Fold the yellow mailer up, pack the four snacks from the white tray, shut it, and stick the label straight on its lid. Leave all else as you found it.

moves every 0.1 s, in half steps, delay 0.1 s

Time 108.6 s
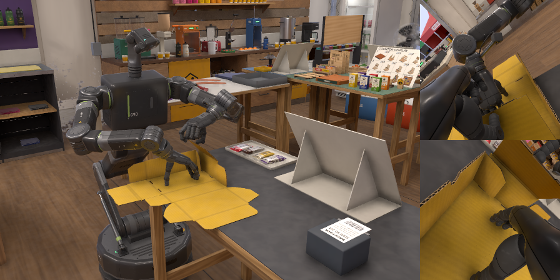C519 R467658592504600500585497553096t515489622i521604625m504605625r487605622l472603603e374618600 L479625607476596483577529556027t517482606i516423607m506456575r490460566l478461560e522618696

L577464545508500491500t499501500
L573472542508500491500
Rm501497501 L548482527
L519494510
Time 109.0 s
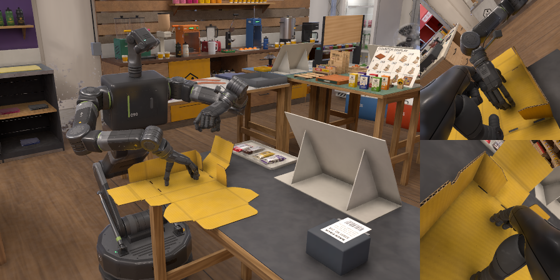C519 R467658592504600500585497553096t515489622i521604625m504605626r487605622l472603603e374618600 L494618616483598488579521557028t516483606i516423607m506456575r490460566l478461560e528610701

hold
hold
hold
Rm501496502
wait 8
Rm500496502 Li500500501
Lt501502505i500496507m500500506r500501502
Lt502510513i501486515m499494525r500503515l501503507
